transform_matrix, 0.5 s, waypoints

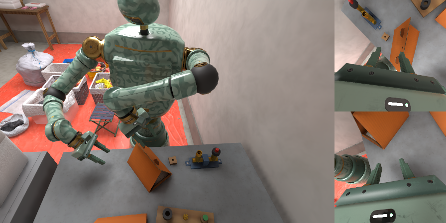R 443 -115 70, -2 68 -73, 100 3 1, 50. L 408 76 190, 2 50 -87, 63 -68 -37, 50. Base. Camera 803 164 709, -74 -3 -67, -10 99 6
right matrix: -0.032 0.999 -0.016 0.443 0.734 0.035 0.679 -0.115 0.679 0.010 -0.734 0.070; gripper: 0.050
left matrix: 0.777 0.629 0.022 0.408 0.537 -0.681 0.497 0.076 0.328 -0.374 -0.867 0.190; gripper: 0.050
base: 0.000 0.000 0.000

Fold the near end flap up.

right matrix: -0.030 0.999 -0.018 0.443 0.724 0.034 0.688 -0.115 0.689 0.008 -0.725 0.070
left matrix: 0.776 0.624 0.095 0.379 0.539 -0.734 0.414 0.095 0.328 -0.270 -0.905 0.206
